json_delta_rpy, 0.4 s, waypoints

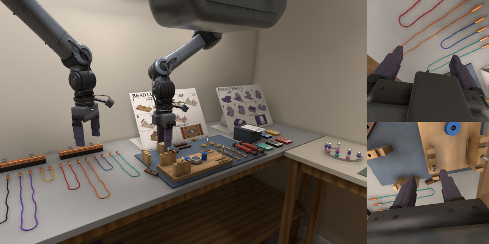R 296 -26 121, 0 0 -100, -100 2 0, 47. L 389 239 160, 0 0 -100, 72 -70 0, 94. Base. Camera -459 417 457, 78 -56 -28, -57 -82 2

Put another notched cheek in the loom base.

{"right": {"position": {"x": 65.3, "y": 39.8, "z": -19.9}, "rotation": {"roll": -0.1, "pitch": 0.0, "yaw": -3.1}, "grip": 0.97}, "left": {"position": {"x": 0.3, "y": 0.3, "z": -0.1}}, "base": {"forward": -0.1, "left": 0.0, "turn_left": 0.0}}
